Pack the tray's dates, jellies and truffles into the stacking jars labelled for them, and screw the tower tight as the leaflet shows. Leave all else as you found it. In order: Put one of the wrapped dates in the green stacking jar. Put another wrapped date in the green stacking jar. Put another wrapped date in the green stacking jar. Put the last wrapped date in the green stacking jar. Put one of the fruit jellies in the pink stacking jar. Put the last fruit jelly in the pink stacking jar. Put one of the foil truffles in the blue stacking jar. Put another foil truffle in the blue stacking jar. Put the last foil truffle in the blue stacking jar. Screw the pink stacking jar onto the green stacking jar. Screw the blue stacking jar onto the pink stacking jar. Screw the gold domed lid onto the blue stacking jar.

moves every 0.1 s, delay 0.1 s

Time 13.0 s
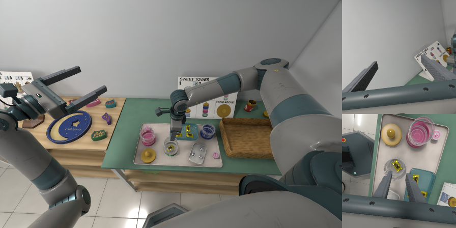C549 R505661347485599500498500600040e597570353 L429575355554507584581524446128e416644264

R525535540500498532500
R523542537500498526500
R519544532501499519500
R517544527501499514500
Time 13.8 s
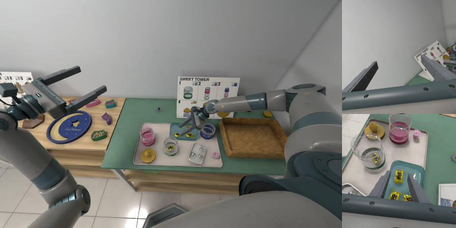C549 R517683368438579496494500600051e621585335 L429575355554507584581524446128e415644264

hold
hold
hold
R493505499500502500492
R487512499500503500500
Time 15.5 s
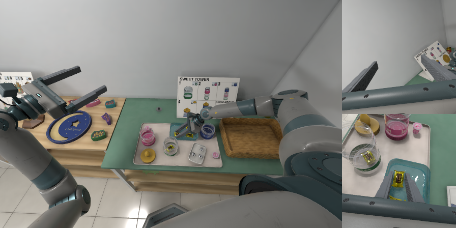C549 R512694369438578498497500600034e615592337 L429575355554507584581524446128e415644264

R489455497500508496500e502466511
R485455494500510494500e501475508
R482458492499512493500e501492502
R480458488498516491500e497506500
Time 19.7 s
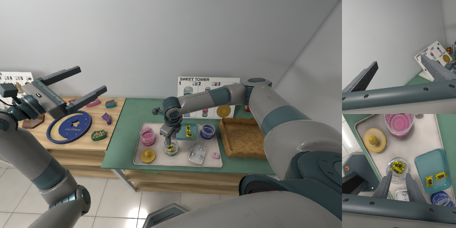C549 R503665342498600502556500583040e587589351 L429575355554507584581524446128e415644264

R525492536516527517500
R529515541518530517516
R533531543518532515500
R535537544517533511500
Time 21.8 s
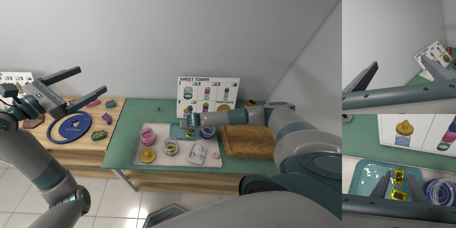C549 R532694382501588547600500498048e609605333 L429575355554507584581524446128e415644263

hold
hold
hold
R499497498500500500493
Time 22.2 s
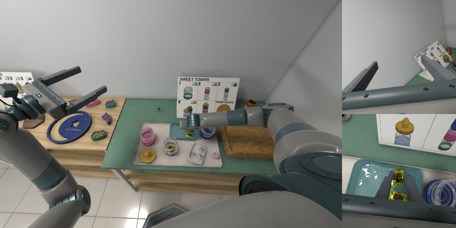C549 R532695383501588547600500498034e609605334 L429575355554507584581524446128e415644264

R497484496500498500504
R493469491500496500500
R484458481499491500500e504482508
R476457471498487500500e500482510
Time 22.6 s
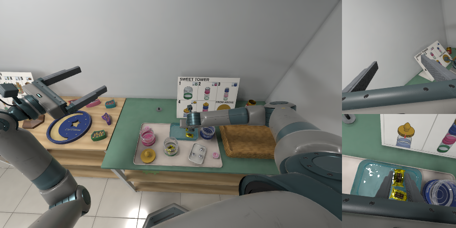C549 R531689381499588547600500501034e610603334 L429575355554507584581524446128e415644263

R469459463497484499500
R467461460496482499500
R466462458492481498500
R467463457488481497500
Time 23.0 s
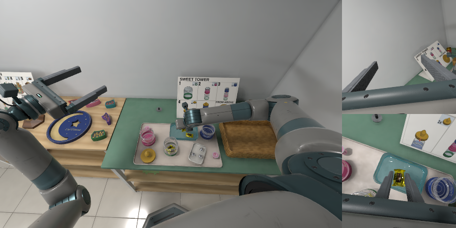C549 R520673367491590542597500523034e609597338 L429575355554507584581524446128e415644264

R467468453482481494500
R467475451477481491500e461485527
R469487452476482489500e454489527
R472497457478484489500
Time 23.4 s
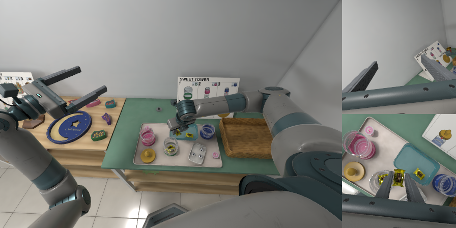C549 R509664352492598518590499544034e598592346 L429575355554507584581524446128e415644264

R478504465483488491500
R485506475488492494500
R492504485
R497502493497498499500
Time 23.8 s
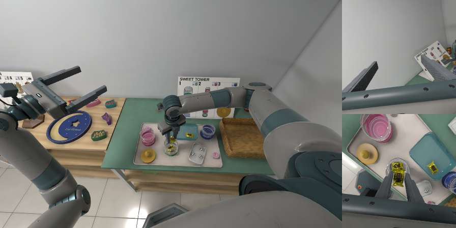C549 R503666342500600501584500554034e587593350 L429575355554507584581524446128e415644264

hold
hold
hold
R500511499
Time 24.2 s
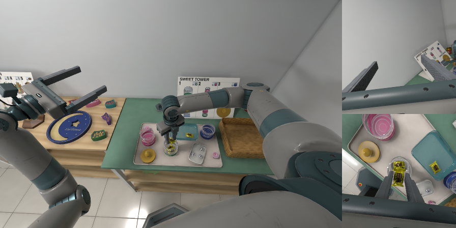C549 R502666341500600500584500555034e587593350 L429575355554507584581524446128e415644264

R500523499
R501534499
R501535500
R500530500
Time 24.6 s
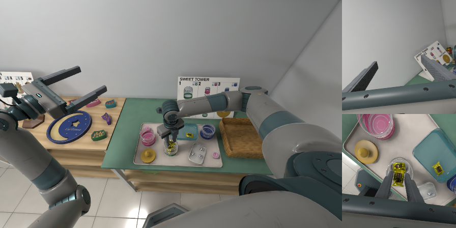C549 R503676342500600499584500555034e586598348 L429575355554507584581524446128e415644264

R500523499
R500513499
R501505499501500500510
R500500500501500500506
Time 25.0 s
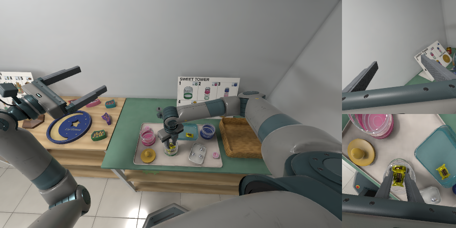C549 R503682342500600500584500555044e586601347 L429575355554507584581524446128e415644264

R500499499
hold
hold
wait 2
R500483499e500489505
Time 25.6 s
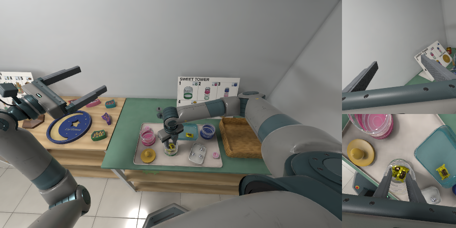C549 R503682342500600500584500555040e586601347 L429575355554507584581524446128e415644264

R501466499
R503449502502498502500
R507446506505496504500
R516459515513490510500
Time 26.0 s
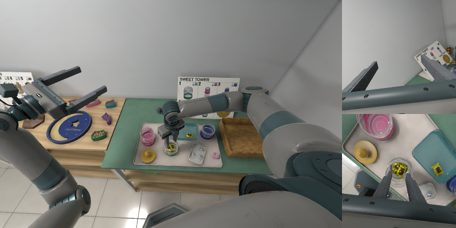C549 R503671342499600502583500556040e587597348 L429575355554507584581524446128e415644263

R524478523519484516500
R531501528523479521500
R534515530523477523511
R536523529521476523500
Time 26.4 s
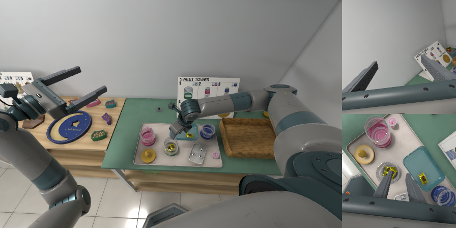C549 R511664350478595521571501570041e606590343 L429575355554507584581524446128e415644264

R538527528517475521500e574491441
R538528525512475516500e554489453
R537529523507476510500
R533527520504479506500
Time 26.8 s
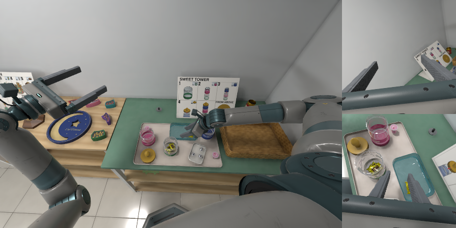C549 R525675361448582524544501590051e634586322 L429575355554507584581524446128e415644264

R528524517502482504500
R523521514501485503500
R519517511501488502500
R515514508501491501500
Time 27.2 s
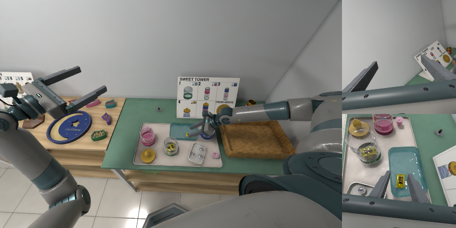C549 R534683366441579515525501597051e635581323 L429575355554507584581524446128e415644264

R509508504501494500500
hold
hold
hold
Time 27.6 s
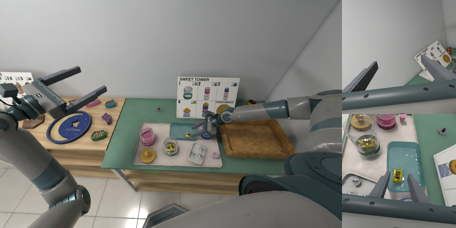C549 R536686368440579512520500598051e635581324 L429575355554507584581524446128e415644264

hold
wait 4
R494506500500500500492
R490512501
R488517501
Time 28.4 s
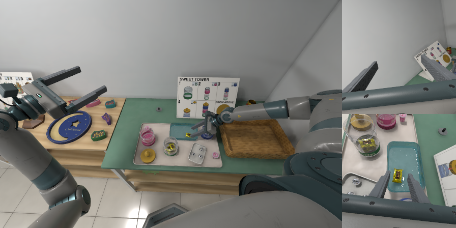C549 R535687368440579512520500598043e633583325 L429575355554507584581524446128e415644264

R489517501
R490515500
R491512499
R494507499501501500500
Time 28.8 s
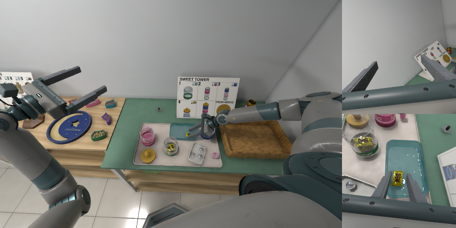C549 R532693368440579512520501598043e629587327 L429575355554507584581524446128e415644264

R497503498501501500486
hold
R500499498500500500500
hold
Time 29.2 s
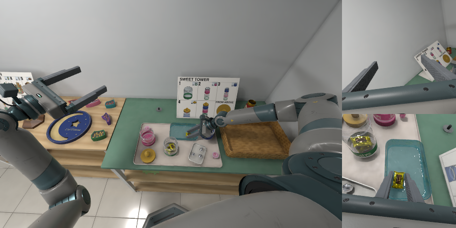C549 R531694369440579513521500598034e629588327 L429575355554507584581524446128e415644264

R500496499500500500493
R499482499500500500504e503489502
R497465498
R492449493500503499500
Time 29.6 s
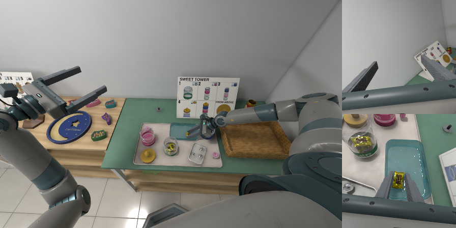C549 R531692368440579513521500598034e630584327 L429575355554507584581524446128e415644264

R485442487500505498500
R475447480499509498500e508495493
R467456475499512497500e498509498
R461465470497515493500
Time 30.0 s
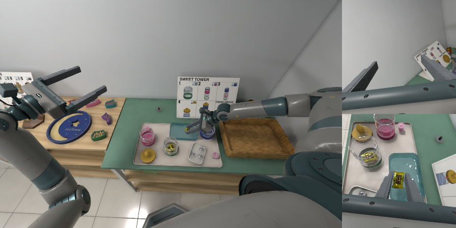C549 R525673364443580516528500596034e634581325 L429575355554507584581524446128e415644264

R458470468495517487500
R460477467490518480500
R465486467486517473500
R471495468483515470500e408514556
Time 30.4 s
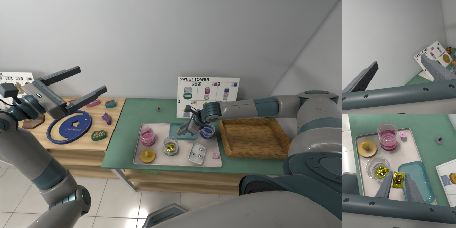C549 R512664354460590520546501589034e618589336 L429575355554507584581524446128e415644264

R475503469482512471500e407511548
R480507474485509476500e421507535
R486508479488507482500
R492504486493504489500
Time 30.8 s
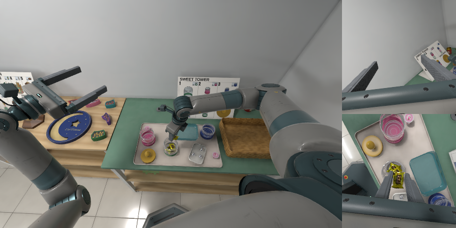C549 R504665344492600505559500581034e591592349 L429575355554507584581524446128e416644264

R497502492496502494500
hold
hold
hold
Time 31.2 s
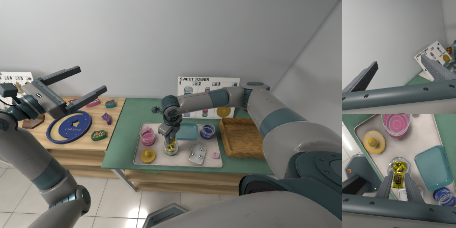C549 R502666342500600500561500579034e586593350 L429575355554507584581524446128e415644264

hold
hold
hold
R500500499
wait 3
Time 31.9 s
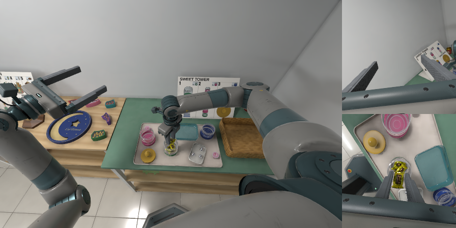C549 R502666342500600500561500579034e586593350 L429575355554507584581524446128e415644264

R501508499
R502517499
R502525499
R501526499
R500523499
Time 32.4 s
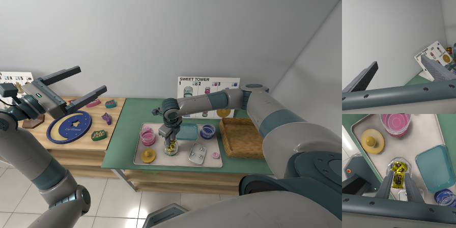C549 R503672342500600500561500579034e586596349 L429575355554507584581524446128e415644264

R500518499
R500510499
R500504499500500500510
R500500499500500500506
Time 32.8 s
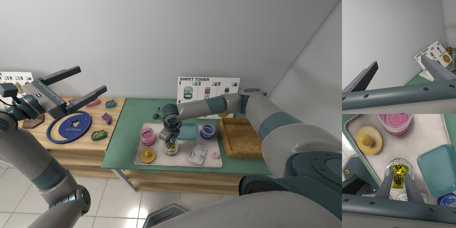C549 R503678342500600500561500579034e586599348 L429575355554507584581524446128e415644264

hold
hold
hold
hold
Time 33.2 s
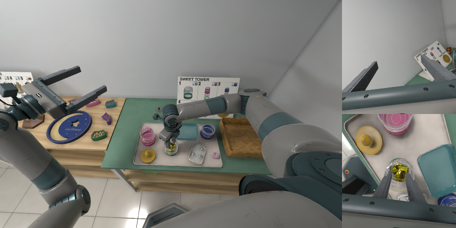C549 R503679342500600500561500579040e586599348 L429575355554507584581524446128e415644264

R500482499
R500464500
R498446502
R496440504
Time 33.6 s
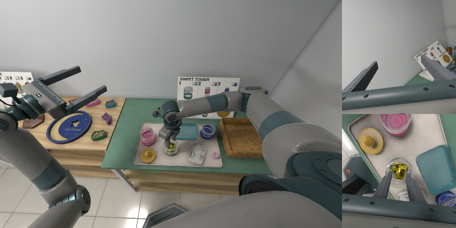C549 R503669342500600500561500579040e587595349 L429575355554507584581524446128e415644264

R489437510500501500500e490466515
R483440517
R474449527
R467461535500500500520
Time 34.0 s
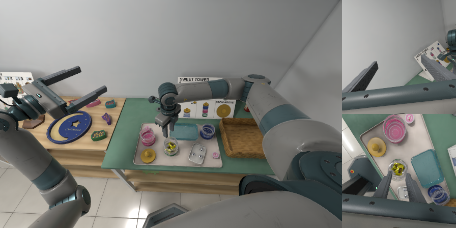C549 R497649348500600500562500579040e582584355 L429575355554507584581524446128e415644264

R461476542
R458488546500500500500
R456498548
R456504548501501500500
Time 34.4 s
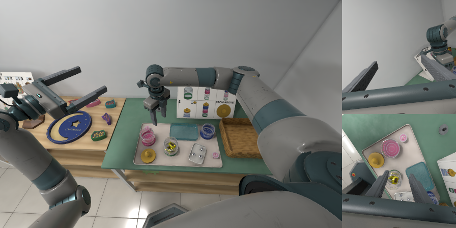C549 R483643363500600499561501579060e568579358 L429575355554507584581524446128e415644263

R456512546
R457520543
R463534534
R470546524501501501500
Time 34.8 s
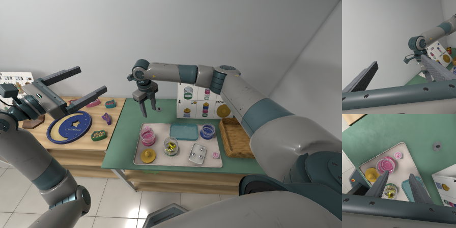C549 R469649378500600499562501578060e551581358 L429575355554507584581524446128e416644263

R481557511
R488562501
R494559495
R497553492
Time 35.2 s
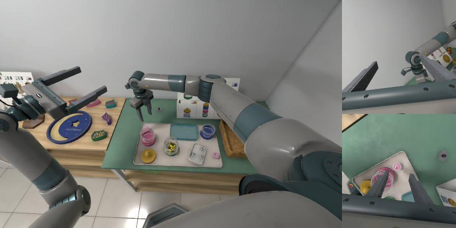C549 R463667381500600498563501578060e544588355 L429575355554507584581524446128e416644263

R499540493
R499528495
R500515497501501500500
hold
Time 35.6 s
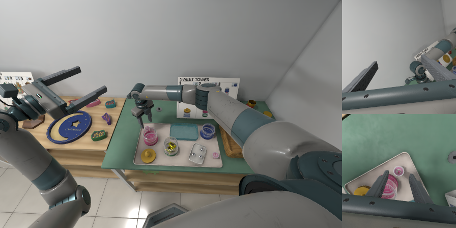C549 R462680379500600499563501578060e542596352 L429575355554507584581524446128e416644263

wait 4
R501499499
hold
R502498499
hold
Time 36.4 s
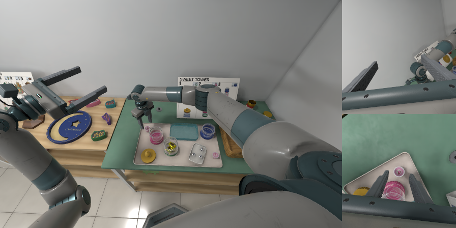C549 R462681379500600500563500577060e542597352 L429575355554507584581524446128e416644263

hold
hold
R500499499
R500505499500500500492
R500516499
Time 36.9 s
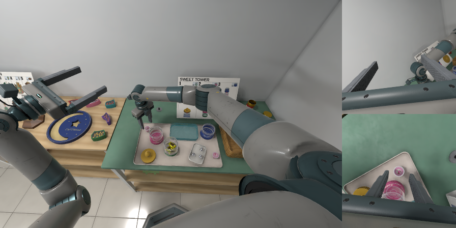C549 R462681379500600500563500577060e542597352 L429575355554507584581524446128e416644263

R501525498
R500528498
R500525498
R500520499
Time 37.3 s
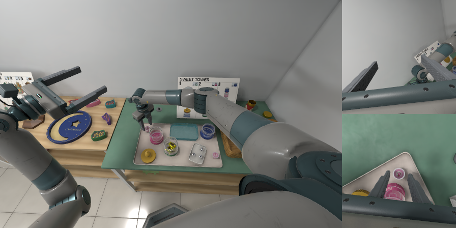C549 R462688379500600500563500577052e540600350 L429575355554507584581524446128e416644263

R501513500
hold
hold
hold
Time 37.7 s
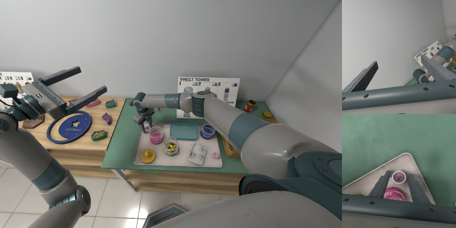C549 R462694379500600500563500577052e539603348 L429575355554507584581524446128e416644263

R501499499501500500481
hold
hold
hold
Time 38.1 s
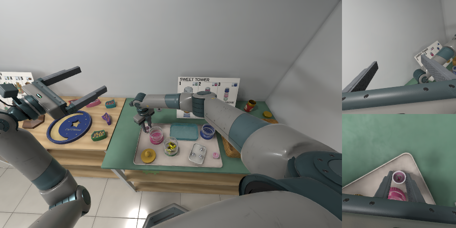C549 R462694379500600500563500577037e539603348 L429575355554507584581524446128e416644263

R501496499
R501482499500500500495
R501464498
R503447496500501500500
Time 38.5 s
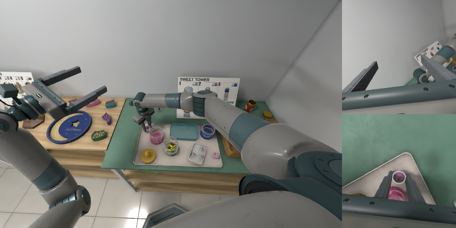C549 R462691379500600501563500577036e539602349 L429575355554507584581524446128e416644263

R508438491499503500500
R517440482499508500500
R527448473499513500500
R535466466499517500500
